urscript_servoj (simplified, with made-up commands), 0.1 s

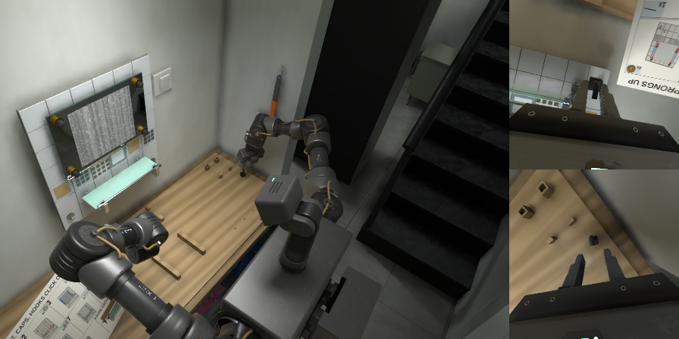R joints 98 65 -119 79 -60 -2 -45, 530 -606 104, 19 -12 -97, -49 -87 0, 36. L joints 113 7 -125 117 -69 -55 21, 630 104 285, 90 -6 -43, 5 100 -3, 21. Torso joints 768. Base. Camera -57 506 1315, 31 -64 -70, -84 -54 12
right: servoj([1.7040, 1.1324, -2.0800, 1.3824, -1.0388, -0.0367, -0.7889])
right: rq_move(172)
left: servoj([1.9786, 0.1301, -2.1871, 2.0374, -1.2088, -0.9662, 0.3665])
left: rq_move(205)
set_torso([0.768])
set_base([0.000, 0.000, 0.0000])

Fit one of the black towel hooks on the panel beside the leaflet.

right: servoj([1.7061, 1.1320, -2.0798, 1.3826, -1.0413, -0.0364, -0.7886])
left: servoj([1.9799, 0.1458, -2.2607, 2.0104, -1.1674, -1.1214, 0.3353])
left: rq_move(229)
set_torso([0.767])
set_base([0.000, 0.000, 0.0002])
